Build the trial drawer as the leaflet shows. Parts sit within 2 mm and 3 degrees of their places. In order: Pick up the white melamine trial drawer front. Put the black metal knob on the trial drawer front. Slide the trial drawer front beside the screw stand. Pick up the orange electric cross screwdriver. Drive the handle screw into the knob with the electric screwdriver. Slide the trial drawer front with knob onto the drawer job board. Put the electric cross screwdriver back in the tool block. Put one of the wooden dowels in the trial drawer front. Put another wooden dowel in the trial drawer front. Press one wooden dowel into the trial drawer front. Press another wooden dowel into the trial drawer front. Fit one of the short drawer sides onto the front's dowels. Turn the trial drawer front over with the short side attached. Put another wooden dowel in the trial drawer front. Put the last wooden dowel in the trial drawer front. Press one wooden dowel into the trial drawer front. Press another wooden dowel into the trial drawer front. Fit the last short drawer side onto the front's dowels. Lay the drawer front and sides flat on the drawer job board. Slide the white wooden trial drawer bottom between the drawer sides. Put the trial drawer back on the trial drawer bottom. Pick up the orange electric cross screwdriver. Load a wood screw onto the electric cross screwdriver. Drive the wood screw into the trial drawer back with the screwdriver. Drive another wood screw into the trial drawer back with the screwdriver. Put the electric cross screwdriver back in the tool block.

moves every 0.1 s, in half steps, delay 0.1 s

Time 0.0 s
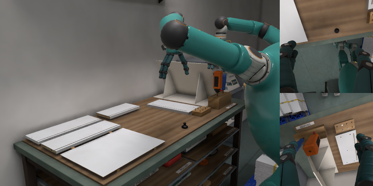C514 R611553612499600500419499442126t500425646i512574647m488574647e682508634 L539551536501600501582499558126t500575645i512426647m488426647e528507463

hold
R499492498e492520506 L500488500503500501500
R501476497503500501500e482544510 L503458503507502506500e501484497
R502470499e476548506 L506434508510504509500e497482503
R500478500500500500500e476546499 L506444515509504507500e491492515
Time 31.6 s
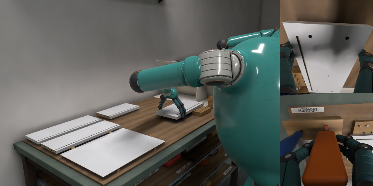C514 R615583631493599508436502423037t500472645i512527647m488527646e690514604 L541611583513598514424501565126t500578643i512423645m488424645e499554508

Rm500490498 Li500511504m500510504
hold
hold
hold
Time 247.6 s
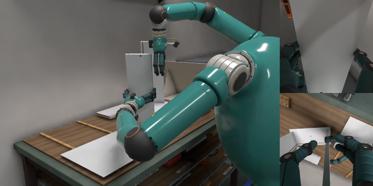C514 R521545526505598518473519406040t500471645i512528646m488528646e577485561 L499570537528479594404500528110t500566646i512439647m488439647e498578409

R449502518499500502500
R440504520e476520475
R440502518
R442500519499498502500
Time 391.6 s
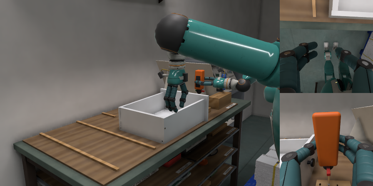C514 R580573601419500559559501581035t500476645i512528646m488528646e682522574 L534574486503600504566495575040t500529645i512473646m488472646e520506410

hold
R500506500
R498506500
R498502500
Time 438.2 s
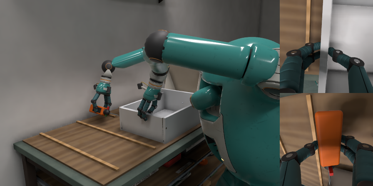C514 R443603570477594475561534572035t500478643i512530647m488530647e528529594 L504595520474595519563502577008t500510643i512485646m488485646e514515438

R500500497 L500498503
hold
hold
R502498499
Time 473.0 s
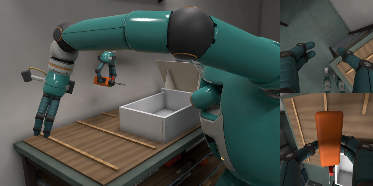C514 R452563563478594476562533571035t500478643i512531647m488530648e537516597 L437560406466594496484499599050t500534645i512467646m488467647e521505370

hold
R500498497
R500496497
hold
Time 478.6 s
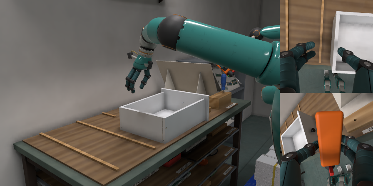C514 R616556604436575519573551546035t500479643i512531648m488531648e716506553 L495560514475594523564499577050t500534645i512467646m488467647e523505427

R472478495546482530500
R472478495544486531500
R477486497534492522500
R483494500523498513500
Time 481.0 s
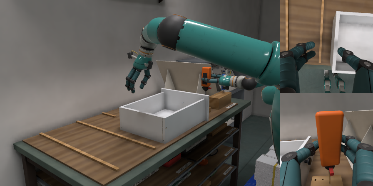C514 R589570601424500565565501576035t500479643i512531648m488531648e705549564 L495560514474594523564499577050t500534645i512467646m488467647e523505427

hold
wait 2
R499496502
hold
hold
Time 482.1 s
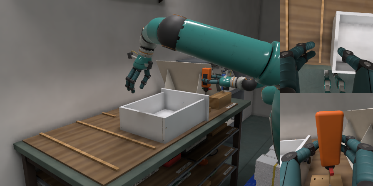C514 R590571601424500565565501576035t500479643i512531648m488531648e706549564 L495560514474594523564499577050t500534645i512467646m488467647e523505427

R500506500
hold
hold
hold
R502502501
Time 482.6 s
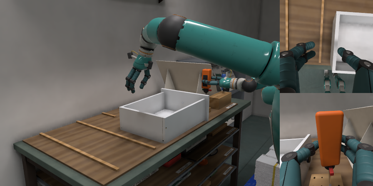C514 R590573601424500565565501576035t500479643i512531648m488531648e706550564 L495560514474594523564499577050t500534645i512467646m488467647e523505427

R502506501
R500508500
R500506500
R500494500t500532482m500471490
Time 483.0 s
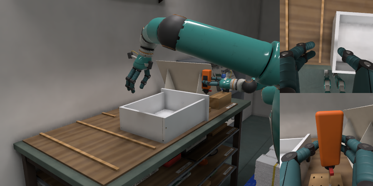C514 R590574601424499565565501576035t500479643i512531648m488531648e706551564 L495560514474594523564499577050t500534645i512467646m488467647e523505427

R500480500
R500466500
R500458500
R501452498
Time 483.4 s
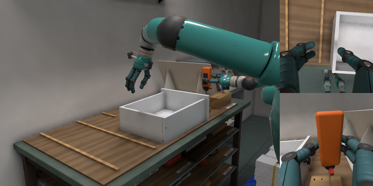C514 R590569602424500565565501576035t500479643i512531648m488531648e706548564 L495560514474594523564499577050t500534645i512467646m488467647e523505427

R500446500
R500462500
hold
hold
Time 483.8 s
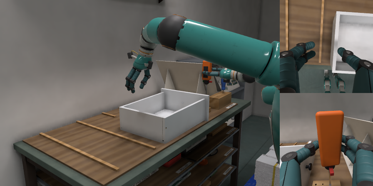C514 R590560601424500565565501576035t500479643i512531648m488531648e707541564 L495560514474594523564499577050t500534645i512467646m488467647e523505427

hold
R500460496503498499500 L499514513
R502424486506494496500 L498530525
R504418458518480488500 L499538530500502500500
R507434434528468479500 L499538528
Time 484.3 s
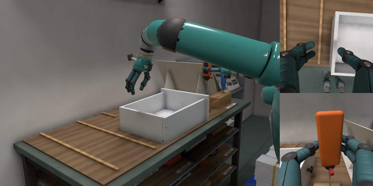C514 R590552600423499564564498577035t500479643i512531648m488531648e708534564 L495563517475594523564499577050t500534645i512467646m488467647e523507430

R508440421534464475500 L499538528500502500500
R508444417537464474500 L499536530
R506450416537464474500 L499538530
R502456415536464476500e515412448 L499534528499502502500
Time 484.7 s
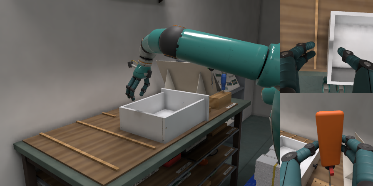C514 R592539583409501542540469586035t500479643i512531648m488531648e714511556 L495572524475594523565499576050t500534645i512467646m488467647e525513437

R496470410531462476500e514448460 L498520514
R487484404529458477500e511476479 L500506504
R479502403523454481500
R471516402515452484500
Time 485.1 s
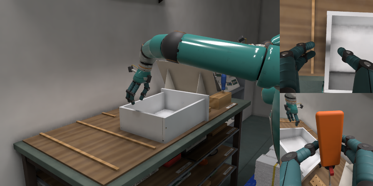C514 R590533562402512516506443582035t500479643i512531648m488531648e717497547 L495576527475594523566500575050t500534645i512467646m488467647e526516441

R466524402510452487500
R466526398511452489500
R464524397509450493500
R464522397511450494500e436614567
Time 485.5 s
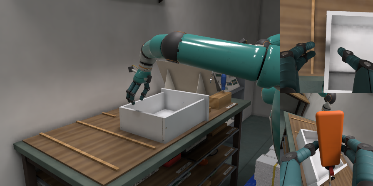C514 R584538540404522482472436571035t500479643i512531648m488531648e713510556 L495576528475594523566500575050t500534645i512467646m488467647e526516441

R466522402517448494500e418610558
R469524407522448494500e401592546
R471526411527450492500
R474542416529452488500
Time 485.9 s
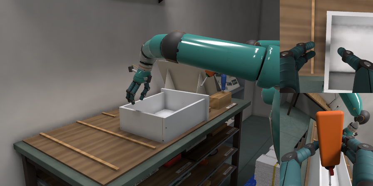C514 R577543517419531451445430546035t500479643i512531648m488531648e696532569 L495575528474594523566499575050t500534645i512467646m488467647e526515441

R476540421532454489500
R477546424534458490500
R478548426539460490500 L500500500
R480546427541460489500
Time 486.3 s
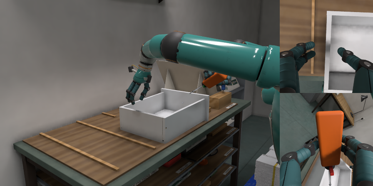C514 R572553499442551436430429507035t500479643i512531648m488531648e670541572 L495576527475594523566500575050t500534645i512467646m488467647e526516441

R479544429543464489500
R479544429545466490500e375464462
R481542434547470491500e380454451
R483540437548474494500
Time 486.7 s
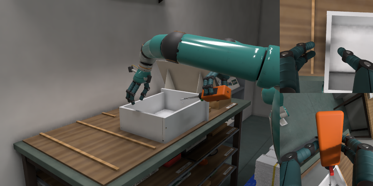C514 R568565483465575444428440464035t500479643i512531648m488531648e641536567 L495576528475594523566500575050t500534645i512467646m488467647e526516441

R482548443550476494500
R483556452546480497500
R485572472529488499500
R489580495512494498500
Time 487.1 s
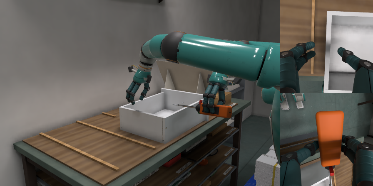C514 R564577471477593470436463433035t500479643i512531648m488531648e617528552 L495576527475594523566500575050t500534645i512467646m488467647e526516441

R491582507
R493578508
R496566505e504534502
R500550500
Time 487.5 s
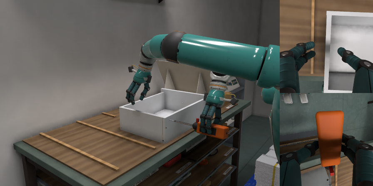C514 R562595471479594474437467430035t500479643i512531648m488531648e615538549 L495576528475594523566500575050t500534645i512467646m488467647e526516441

R500528500
hold
hold
hold
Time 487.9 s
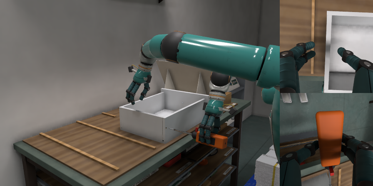C514 R561602471479594474437467430035t500479643i512531648m488531648e615541549 L495576528475594523566500575050t500534645i512467646m488467647e526516441

hold
hold
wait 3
E508502
E531508
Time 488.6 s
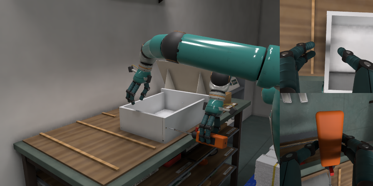C514 R561602471479594474437467430035t500479643i512531648m488531648e615541549 L495576527475594523566500575050t500534645i512467646m488467647e526516441

E564517
E596525
L502500501 E617531
E622532
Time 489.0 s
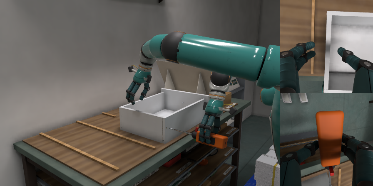C514 R561602471479594474437467430035t500479643i512531648m488531648e615541549 L495576527475594523566500575050t500534645i512467646m488467647e526516441

R500498500501500501500 L500500500 E610528
E581521
R502498499 E546512
hold
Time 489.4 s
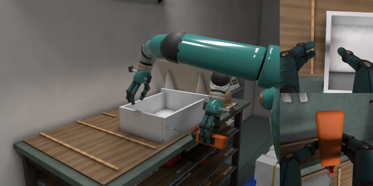C514 R561602471478594475437467430035t500479643i512531648m488531648e615541549 L495576528475594523566500575050t500534645i512467646m488467647e526516441

hold
hold
hold
hold
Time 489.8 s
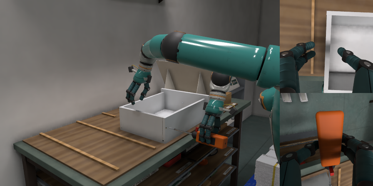C514 R561602471478594475437467430035t500479643i512531648m488531648e615541549 L495576528475594523566500575050t500534645i512467646m488467647e526516441

hold
R497500503 L515534496
R494504507501498502500 L528566490502500499500
R494506507 L522570491
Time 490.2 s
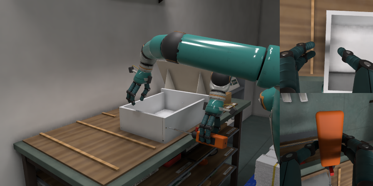C514 R561602471478594475437467429035t500479643i512531648m488531648e615541549 L496579527475594523566500575050t500534645i512467646m488467647e526517441

R493504505501498502500 L507554497
R495500504 L502550499
L503548501
R500498500 L500530500
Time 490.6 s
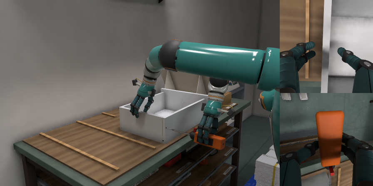C514 R560604473478594475439466428035t500479643i512531648m488531648e615542549 L499593526475594523566499575050t500534645i512467646m488467647e524523440

hold
hold
hold
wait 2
Lt500495500i500505500m500505500
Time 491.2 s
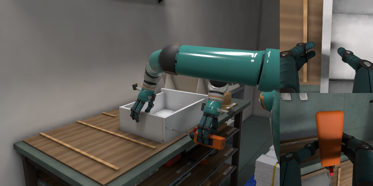C514 R560604473477594475439466428035t500479643i512531648m488531648e615542549 L499596526475594523566499575050t500534645i512467646m488467647e524525440

hold
Li500505500m500505500
Lt500495500i500505500m500505500
Lt500495500i500505500m500505500
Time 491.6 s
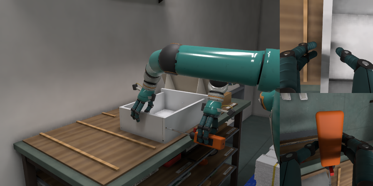C514 R560604473477594475439466428035t500479643i512531648m488531648e615542549 L499596526475594523566499575041t500530645i512471647m488472647e524525440

Lt500495500i500505500m500505500
Lt500495500i500505500m500505500
Lt500495500i500505500m500505500
Lt500495500i500505500m500505500
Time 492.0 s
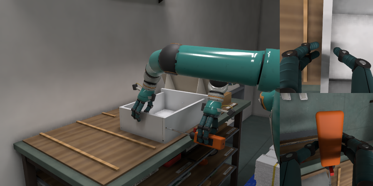C514 R560604473477594475439466428035t500479643i512531648m488531648e615542549 L499596526475594523566499575029t500524645i512477647m488478647e524525440

Rt500532481i500471491m500471491 Lt500495500i500505500m500505500
Lt500495500i500505500m500505500
Lt500495500i500505500m500505500
Lt500495500i500505500m500505500
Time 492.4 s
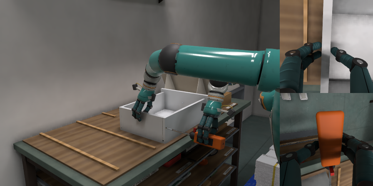C514 R560604473477594475439466428035t500479642i512531648m488531648e615542549 L499596526475594523566499575018t500518645i512483647m488483647e524525440

Lt500495500i500505500m500505500
Lt500495500i500501500m500500499
Lt500494498i500505498m500505498
Lt500482491i500515494m500515494
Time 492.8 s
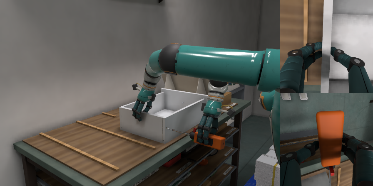C514 R560604473477594475439466428035t500479642i512531648m488531648e615542549 L499596526475594523566499575012t500514646i512485647m488485647e524525440

Lt500472482i500524488m500525488
Lt500470480i500526486m500527486
Lt500470481i500527487m500527487
hold
Li500526487
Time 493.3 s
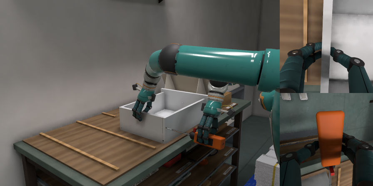C514 R560604473478594475439466428035t500479642i512531648m488531648e615542549 L499597526475594523566499575008t500512644i512486646m488487646e524525440

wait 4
L502496499
hold
hold
R499498503 L500498500
R497498503 L502500499
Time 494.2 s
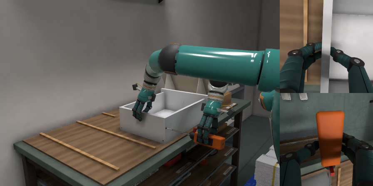C514 R560604473478594475439466428035t500479642i512531648m488531648e615542549 L499596526475594523566499575008t500512644i512486646m488487646e524525440

R495498504 L503502501
R493498505 L502504499
R493500505 L502506499500500500500
R492500506
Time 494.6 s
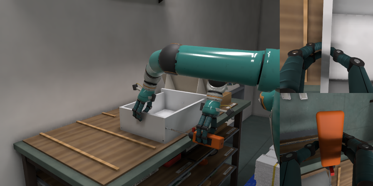C514 R559604474477594475439466428035t500479642i512531648m488531648e615542549 L499597526475594523566499575008t500512644i512486646m488487646e524525440

R492498508 L502506499
R492498508
R491498508
R492498508
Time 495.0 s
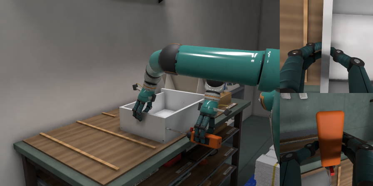C514 R557604475478594475439466428035t500479642i512531648m488531648e615542549 L499597526474594523566499576008t500512644i512486646m488487646e524525440

R495496504
hold
hold
hold
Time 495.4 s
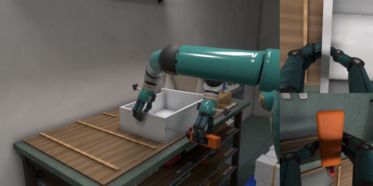C514 R556604475478594475439466428035t500479642i512531648m488531648e615542549 L499597526474594524566499576008t500512644i512486646m488487646e524525440

R494498507 L504508498
R493498509 L506508498
R491498510
R489496511 L507510495
R489496511
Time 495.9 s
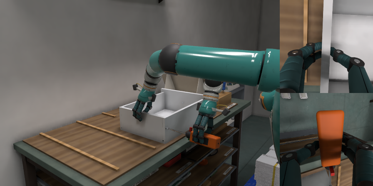C514 R556604476478594475439466428035t500479642i512531648m488531648e615542549 L499597526474594524565499576008t500512644i512486646m488487646e524525440

R489496511m500469490
hold
R489496511
hold
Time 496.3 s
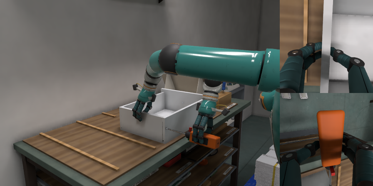C514 R556604476478594475439467428035t500480642i512532648m488531648e615542549 L499597526474593524565499576008t500512644i512486646m488487646e524525440

R489496511
hold
R489496511
hold
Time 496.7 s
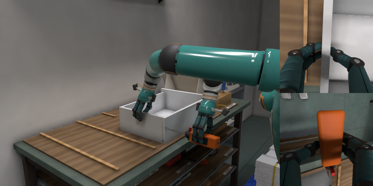C514 R556604476479594475439467428035t500480642i512532648m488531648e615542549 L499597526474593524565499576008t500512644i512486646m488487646e524525440

hold
R489496511
hold
hold
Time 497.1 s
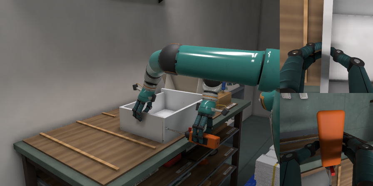C514 R556604476479594475439467428035t500480642i512532648m488532648e615542549 L499597526474593524565499576008t500512644i512486646m488487646e524525440

hold
R489496511
hold
hold
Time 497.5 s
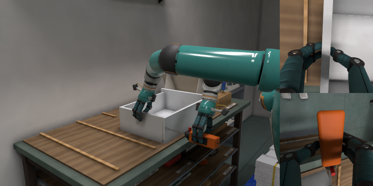C514 R556604476479594475439467428035t500480642i512532648m488532648e615542549 L499597526474593524565499576008t500512644i512486646m488487646e524525440

hold
R489496511
hold
hold
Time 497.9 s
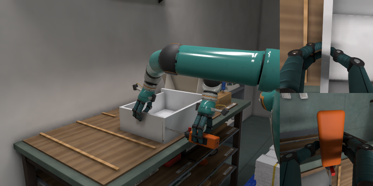C514 R555604476479594475439467428035t500480642i512532648m488532648e615542549 L499597526474593524565499576008t500512644i512486646m488487646e524525440

hold
hold
hold
hold
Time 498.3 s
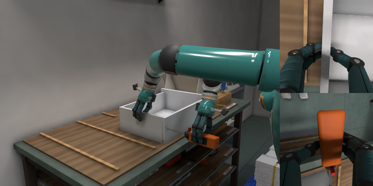C514 R555604476479594475439467428035t500480642i512532648m488532648e615542549 L499597526474593524565499576008t500512644i512486646m488487646e524525440

hold
Rt500530483i500469490
hold
hold
